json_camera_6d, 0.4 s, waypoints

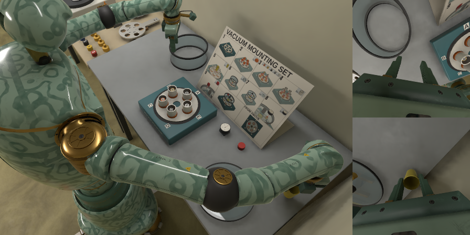R 375 226 757, 7 59 80, 99 3 -11, 38. L -8 -328 1072, 6 58 81, -17 81 -56, 50. Base. Camera 842, -6 -58 -81
{"right": {"position": [0.375, 0.226, 0.757], "rotation": [0.091, -0.804, 0.588, 0.994, 0.034, -0.108], "gripper": 0.038}, "left": {"position": [-0.008, -0.328, 1.072], "rotation": [0.983, 0.105, -0.153, -0.174, 0.809, -0.561], "gripper": 0.050}, "base": [0.000, 0.000, 0.000]}

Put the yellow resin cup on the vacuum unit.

{"right": {"position": [0.280, 0.118, 0.765], "rotation": [-0.057, -0.803, 0.593, 0.996, -0.084, -0.017], "gripper": 0.032}, "left": {"position": [-0.008, -0.328, 1.071], "rotation": [0.983, 0.105, -0.154, -0.174, 0.809, -0.561], "gripper": 0.050}, "base": [0.000, 0.000, 0.000]}
